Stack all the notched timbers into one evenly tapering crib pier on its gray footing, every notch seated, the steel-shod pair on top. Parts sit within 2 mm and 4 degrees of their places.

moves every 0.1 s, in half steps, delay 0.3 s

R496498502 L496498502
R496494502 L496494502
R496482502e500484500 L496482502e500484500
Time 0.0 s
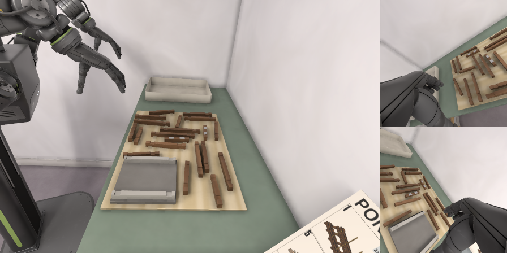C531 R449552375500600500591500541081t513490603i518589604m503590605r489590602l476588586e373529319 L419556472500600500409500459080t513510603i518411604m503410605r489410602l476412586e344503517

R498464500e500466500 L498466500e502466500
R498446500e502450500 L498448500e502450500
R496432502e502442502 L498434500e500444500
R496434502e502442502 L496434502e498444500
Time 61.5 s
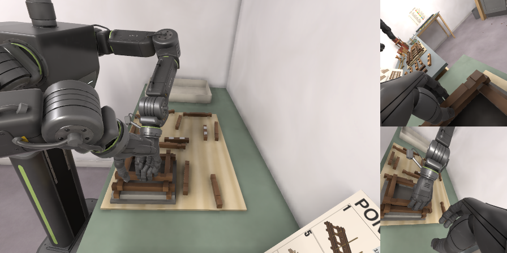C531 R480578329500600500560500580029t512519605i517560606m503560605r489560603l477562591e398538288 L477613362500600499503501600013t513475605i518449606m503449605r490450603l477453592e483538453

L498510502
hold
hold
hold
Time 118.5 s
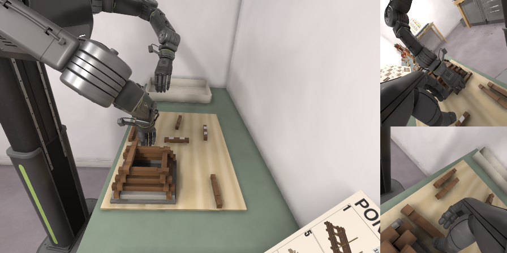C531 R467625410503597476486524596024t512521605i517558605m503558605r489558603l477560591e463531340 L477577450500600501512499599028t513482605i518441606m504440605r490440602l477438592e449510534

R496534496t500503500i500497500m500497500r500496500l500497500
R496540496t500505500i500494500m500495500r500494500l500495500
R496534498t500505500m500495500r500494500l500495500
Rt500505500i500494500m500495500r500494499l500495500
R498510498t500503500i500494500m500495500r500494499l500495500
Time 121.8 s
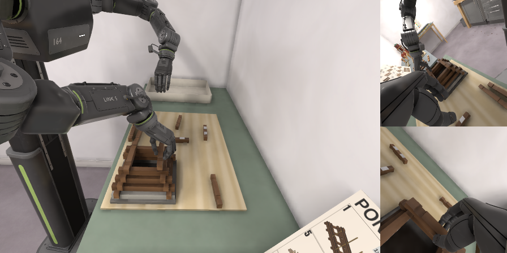C531 R488603376490600499599510513014t513525604i518552606m503552605r490550603l477548592e440531308 L477577450500600501512499599028t513482605i518441606m504440605r490440602l477438592e449510534

hold
hold
R498498502
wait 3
R500506500498500508500e516492509
R502514500497502516500
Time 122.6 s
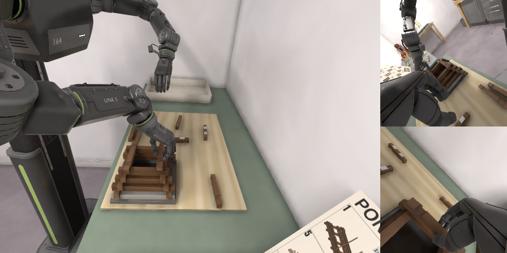C531 R488603377490600499599510513014t513525604i518552606m503552605r490550603l477548592e440531308 L477577450500600501512499599028t513482605i518441606m504440605r490440602l477438592e449510534

R504518500
R502520500
R500518500500500504500
R498516500
hold
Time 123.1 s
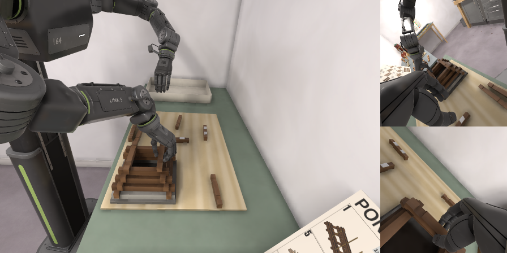C531 R489605377484599498598516512014t513525604i518552606m503552605r490550603l477548592e443530310 L477577450500600501512499599028t513482605i518441606m504440605r490440602l477438592e449510534

hold
hold
hold
Rt500502500i500499500
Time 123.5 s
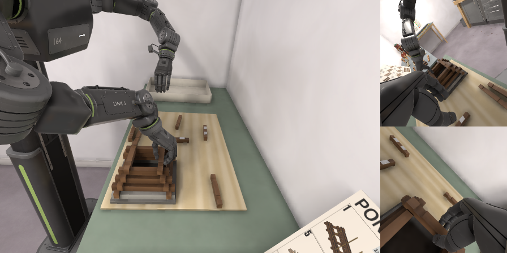C531 R489608377483598498598517512014t513525604i518552606m503552605r490550603l477548592e443531311 L477577450500600501512499599028t513482605i518441606m504440605r490440602l477438592e449510534

Rt500501500i500501500r500500501
Rt500499500m500501500r500501500l500501500
Rt500498500i500502500m500502500r500502500l500502500
R496496500t500498500i500503500m500503500r500503499l500503500
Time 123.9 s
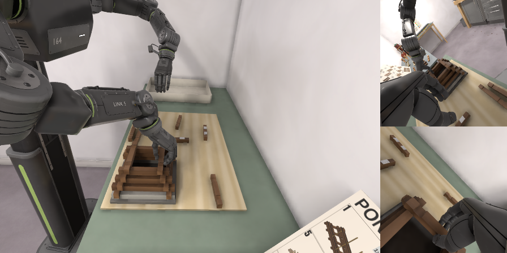C531 R489608377483598498598517512015t513525605i518552606m503552605r490550603l477548592e443531311 L477577450500600501512499599028t513482605i518441606m504440605r490440602l477438592e449510534

R496490498t500497500i500503500m500504500r500504500l500504500
R500472498t500496500i500506500m500505501r500509500l499510500
R512456497500500498500t500499500i500502500m500502501r500505500l500508500
R551462491500502494500t500498500i500503500m500503501r500505499l500508500
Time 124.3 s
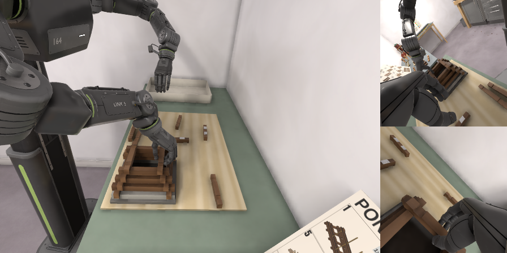C531 R489607377483598498598517512019t513523605i518554606m503554605r490552603l477550592e443531311 L477577450500600501512499599028t513482605i518441606m504440605r490440602l477438592e449510534

R591482485501502490500m500502500l501504500e527486518
R621512481501502486500e536500534
R635534478501502484500e541512546
R637554478501504482500e543526561
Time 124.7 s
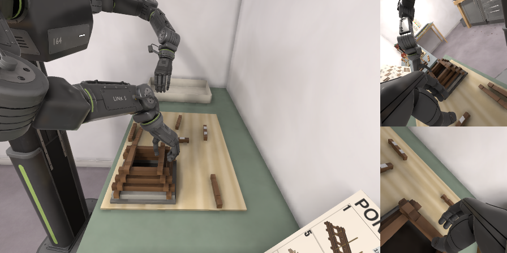C531 R493602376484599498598516511025t513520605i518558606m503558606r490559602l476560592e444529311 L477577450500600501512499599028t513482605i518441606m504440605r490440602l477438592e449510534

R633566478501504482500
R621574479501504484500
R605578482501502486500
R579576486501502488500
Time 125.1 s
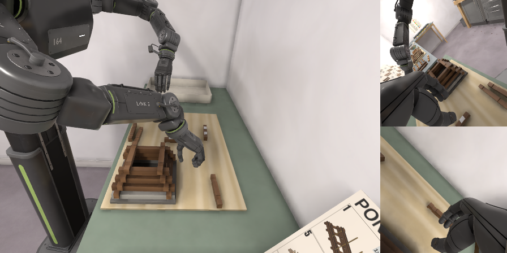C531 R515608373492600499599508510027t513519605i518559606m503559605r490560602l477561592e451531320 L478577450500600501512499599028t513482605i518441606m504440605r490440602l477438592e449510534

R553568491
R528546494
R510524497498500494500
hold
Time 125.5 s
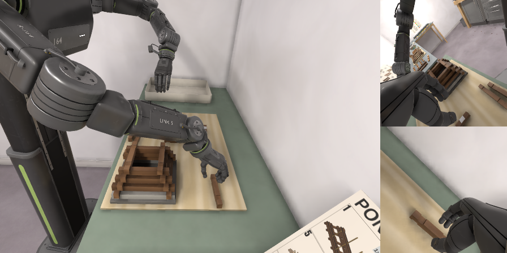C531 R532621370498600500600502509027t513519605i518559606m503559605r490560602l477561592e456539333 L477577450500600501512499599028t513482605i518441606m504440605r490440602l477438592e449510534

hold
R498500498
hold
hold
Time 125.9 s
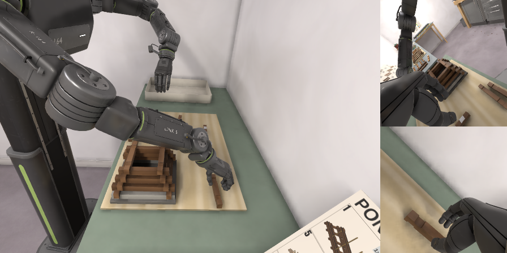C531 R535625370501600499600500509027t513519605i518559606m503559605r490560602l477561592e456541336 L477577450500600501512499599028t513482605i518441606m504440605r490440602l477438592e449510534

hold
R496516500502500502500t500507500i500494500m500495500r500495500l500495500
R496532500
R496538500i500493500m500495500l500495500
R496532500t500506500i500493500m500495500r500495500l500495500
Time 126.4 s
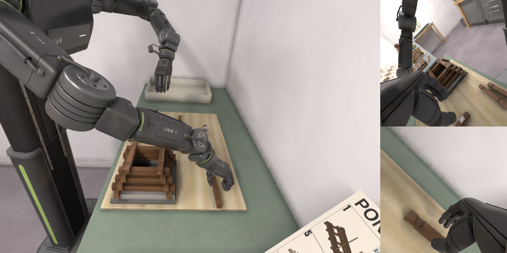C531 R535625370501600499600499509027t513519605i518559606m503559605r490560602l477561592e456541336 L477577450500600501512499599028t513482605i518441606m504440605r490440602l477438592e449510534

R498518500t500505500i500493500m500495500l500495500
Rt500500499i500498500m500495500r500495500l500495500
Rt500505498i500496498m500499499r500493500l500494500
R494498500r500497500l500495500
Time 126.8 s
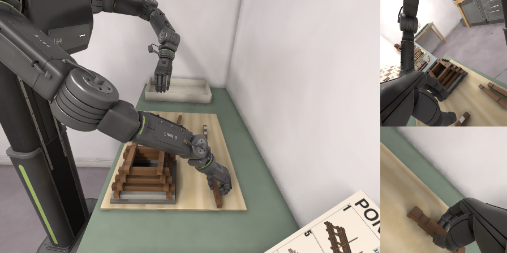C531 R535631370500600500600500509014t513526605i518552606m503553606r490554602l477554592e456544341 L477577450500600501512499599028t513482605i518441606m504440605r490440602l477438592e449510534

R490478499500496500500t501506499r500499500
R484454499500490500500r500499499e501466452
R464422498500474500500e495442416
R440400497502456500500e486420393
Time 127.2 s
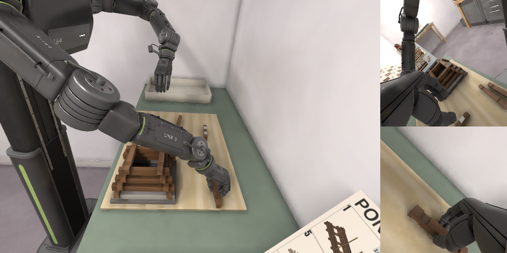C531 R535631370500600500600500509013t512525605i518550606m503551605r489550603l477547592e456544340 L477577450500600501512499599028t513482605i518441606m504440605r490440602l477438592e449510534

R416392495502438500500e476404384
R400392496502426502500
R392402496500422502500
R390412496500420502500
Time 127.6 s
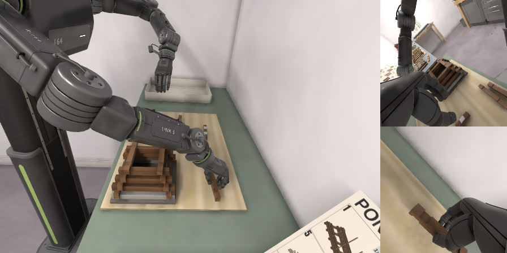C531 R530619370500600500597500525013t513526605i518551606m503552605r489550602l477547592e454533325 L478577450499600501512500599028t513482605i518441606m504440605r490440602l477438592e449510534

R390422498500420502500e475400445
R392430498502418502500e459432446
R392438500502418502500e447468447
R392444500502416502500e445492453
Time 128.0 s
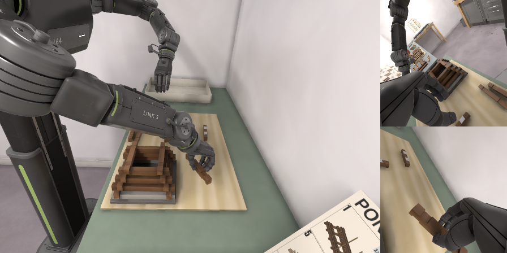C531 R513604369501600499577500563013t513526605i518551606m503552605r489550602l477547592e450516311 L477577450500600501512499599028t513482605i518441606m504440605r490440602l477438592e449510534

R392454500502416502500e446502459
R394468500502418502500
R398492500502420502500t499505498
R408516501502426502500
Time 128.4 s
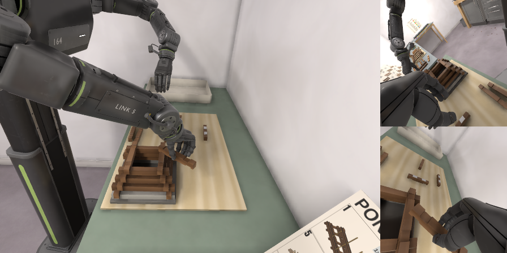C531 R496594368500600499542501591013t513526605i518551606m503552605r489550602l477547592e441511303 L477577450499600501512499599028t513482605i518441606m504440605r490440602l477438592e449510534

R430540500502444502500
R452552499502464502500
R474542499
R488526499500492500500
